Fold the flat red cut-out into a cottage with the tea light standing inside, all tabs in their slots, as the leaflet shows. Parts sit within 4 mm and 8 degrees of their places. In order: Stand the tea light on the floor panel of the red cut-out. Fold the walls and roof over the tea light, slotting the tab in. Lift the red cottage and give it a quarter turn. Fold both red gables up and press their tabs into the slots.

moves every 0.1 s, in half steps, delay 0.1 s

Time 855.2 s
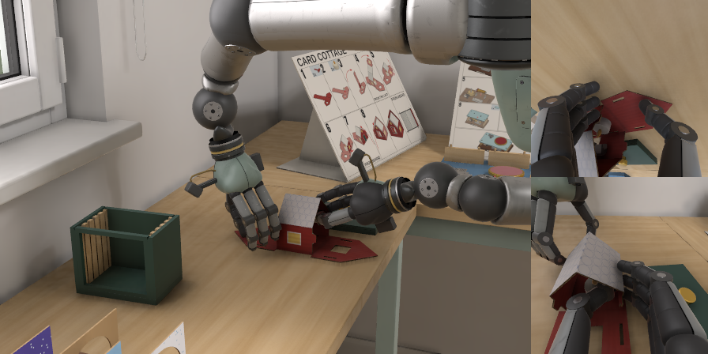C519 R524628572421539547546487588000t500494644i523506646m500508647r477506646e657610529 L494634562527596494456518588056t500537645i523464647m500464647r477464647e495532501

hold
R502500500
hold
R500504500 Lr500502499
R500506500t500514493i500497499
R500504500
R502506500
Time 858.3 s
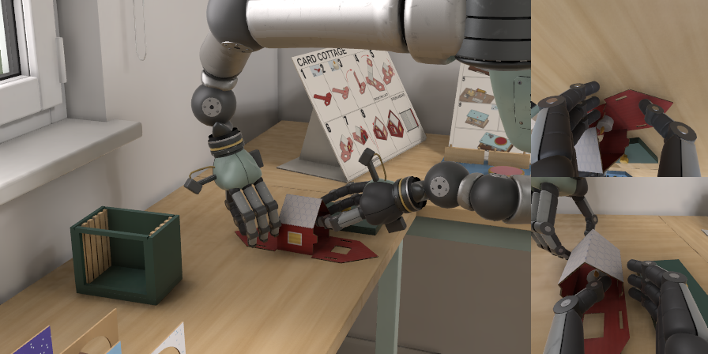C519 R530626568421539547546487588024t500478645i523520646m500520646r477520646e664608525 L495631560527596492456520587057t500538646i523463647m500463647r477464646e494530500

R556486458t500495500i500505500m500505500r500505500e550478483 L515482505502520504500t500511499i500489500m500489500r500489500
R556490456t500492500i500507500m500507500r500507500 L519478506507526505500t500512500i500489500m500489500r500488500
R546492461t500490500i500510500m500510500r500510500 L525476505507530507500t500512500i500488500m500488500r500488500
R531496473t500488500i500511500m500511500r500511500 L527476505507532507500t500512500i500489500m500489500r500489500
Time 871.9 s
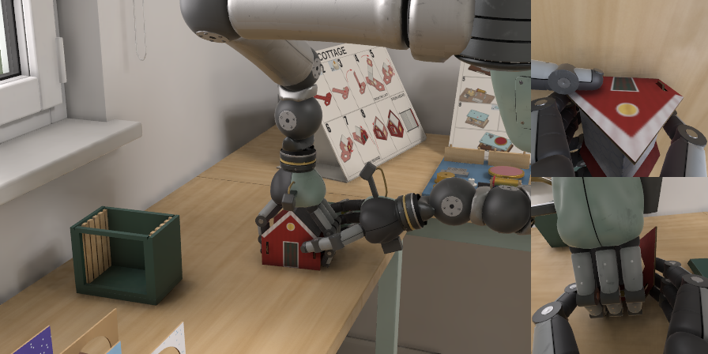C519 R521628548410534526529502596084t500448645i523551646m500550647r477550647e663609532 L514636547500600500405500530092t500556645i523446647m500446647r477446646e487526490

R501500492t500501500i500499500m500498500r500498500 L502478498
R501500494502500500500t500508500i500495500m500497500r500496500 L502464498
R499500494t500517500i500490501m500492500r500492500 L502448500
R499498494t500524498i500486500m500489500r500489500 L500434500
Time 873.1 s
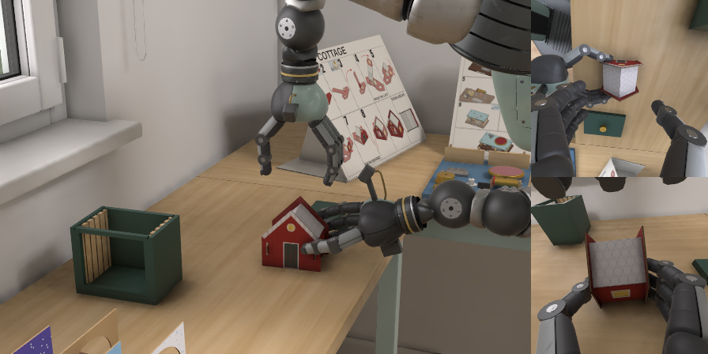C519 R521628545410534527529501596066t500458645i523541646m500542646r477543646e662609530 L514599547500600500404500530092t500556645i523446647m500446647r477446646e488500484

hold
L502498498
hold
hold
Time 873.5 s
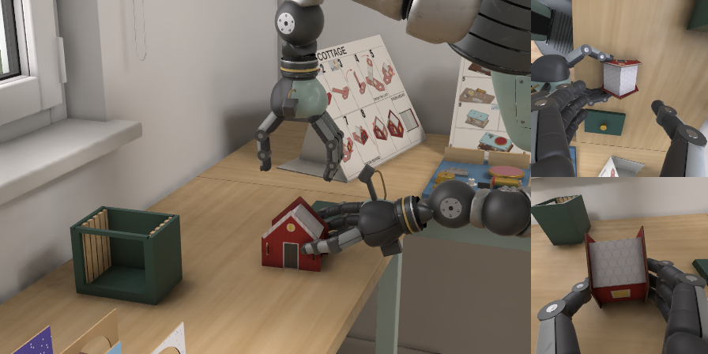C519 R521628545410534527529501596067t500457645i523541646m500542646r477543647e662609530 L514598547500600500404500530092t500556645i523446647m500446647r477446646e488500483

Rt500520497i500490500m500488499r500486499
Rt500509499i500495500m500494500r500494500
Rt500499500i500500499m500501500r500500501
Ri500501500r500501500
Rm500501500
Rt500499500i500501500m500501500r500501499
Ri500502500m500502500r500502500
Rt500494500i500506500m500505500r500505500
Rt500490500i500508500m500508500r500508500
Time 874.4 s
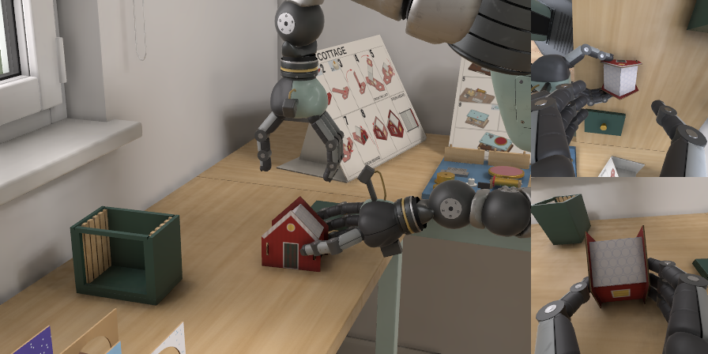C519 R521628545410534527529500596073t500455645i523545646m500545646r477547647e662609530 L514598547500600500404500530092t500556645i523446647m500446647r477446646e488500483

Ri500507500r500507500
Rr500504500
Rr500501500
Rt500499500
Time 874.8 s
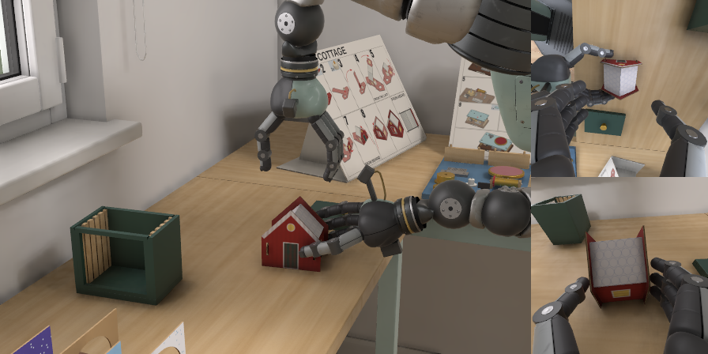C519 R521628545410534527529500596087t500446645i523552646m500552646r477553647e662609530 L514598547500600500405500530092t500556645i523446647m500446647r477446646e488500483

hold
Rr500499500
R506498497t500497500i500504500m500503500r500502500
R514496497t500499500i500501500m500501500r500499500
R523492494t500497500i500503500m500503500r500503500
R533490488t500499500i500499500m500501500r500501500
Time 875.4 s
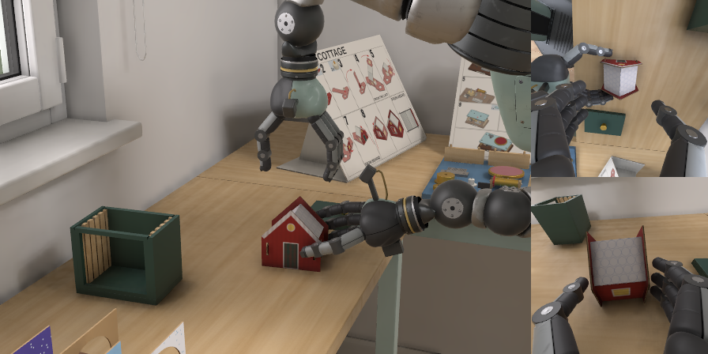C519 R522628545410534527529500596090t500445645i523553646m500553646r477553647e665608529 L514598547500600500404500530092t500556645i523446647m500446647r477446646e488500483

R545484485t500497500i500503500m500503500r500504500
R555478484t500498500i500500501m500500501r500500499
R562472481t500497500i500503500m500503500r500503500
R566468481t500494500i500506500m500506500r500506500
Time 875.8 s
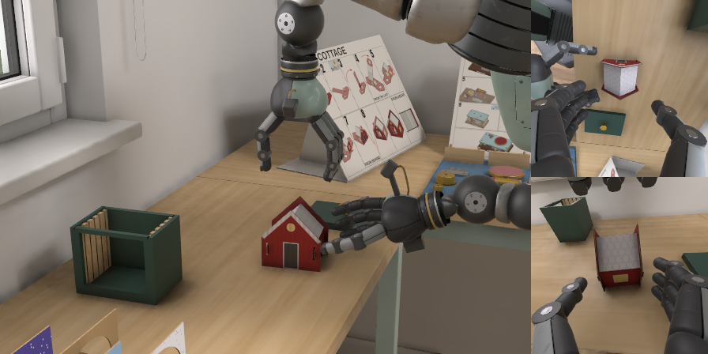C519 R533624541410534527529500596094t500443645i523555647m500555647r477555646e676604527 L514598547500600500405500530092t500556645i523446647m500446647r477446646e488500483

R555472484
R537480488
R521488494m500501500r500501500
hold
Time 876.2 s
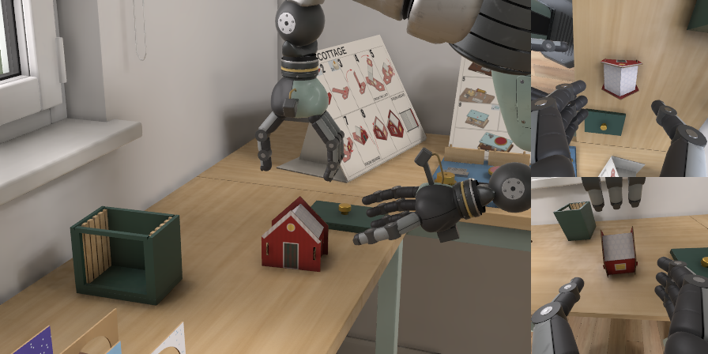C519 R543618538410534527529500596105t500438645i523561647m500561647r477561647e684599526 L514598547500600500404500530092t500556645i523446647m500446647r477446646e488500484

hold
hold
hold
hold
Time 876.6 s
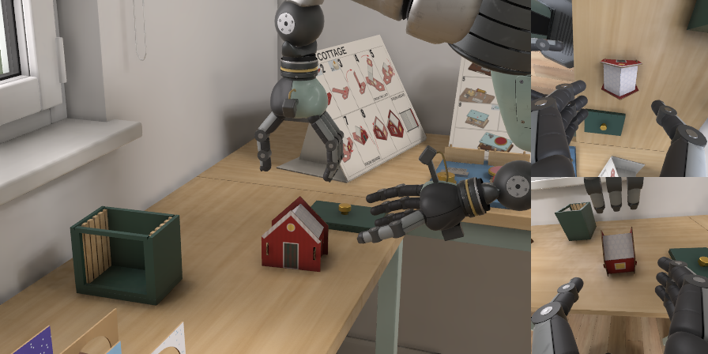C519 R543618538410534527529500596105t500438645i523561647m500561647r477561647e684599526 L514598547500600500404500530092t500556645i523446647m500446647r477446646e488500484

hold
hold
hold
hold
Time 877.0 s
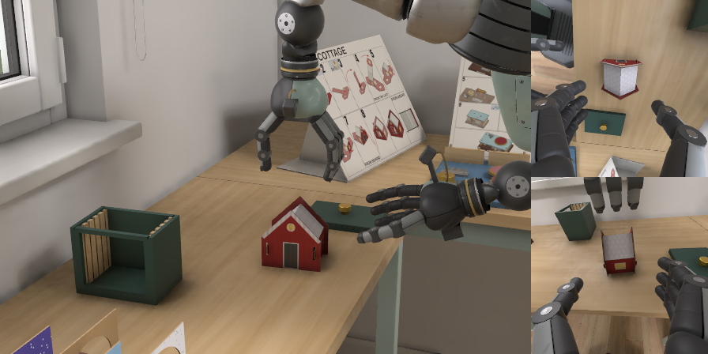C519 R543618538410534527529500596105t500438645i523561647m500561647r477561647e684599526 L514598547500600500405500530092t500556645i523446647m500446647r477446646e488500484

done
